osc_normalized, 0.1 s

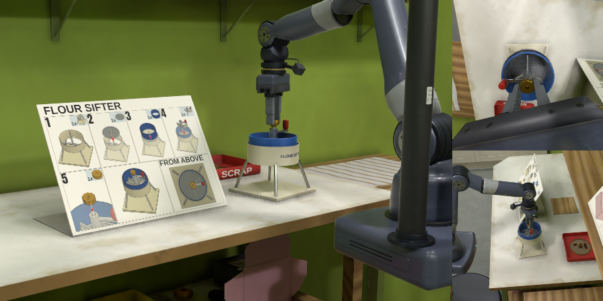R 513 99 198, 0 -1 -100, -54 84 0, 28. Base. Camera -968 1071 408, 86 -48 -16, -49 -87 1

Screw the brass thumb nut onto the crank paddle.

[0.000, 0.000, 0.000, 0.000, 0.000, 0.000, 0.99, 0.000, 0.000, 0.000]
